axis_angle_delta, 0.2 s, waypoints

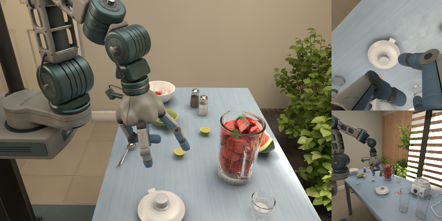R 446 -214 180, 12 -7 -99, 99 11 12, 46, tips 0 28 121, 41 0 157, 0 93 158, -41 0 157. Camera 497 -753 610, -1 86 -51, 100 1 0

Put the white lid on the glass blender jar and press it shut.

position: 1.1 -1.6 -3.2; rotation: 0.02 -0.27 -0.96 16.6; gripper: 4.7; thumb: 0.0 0.0 0.0; index: 0.0 0.0 0.0; middle: 0.0 0.0 0.0; ring: 0.0 0.0 0.0
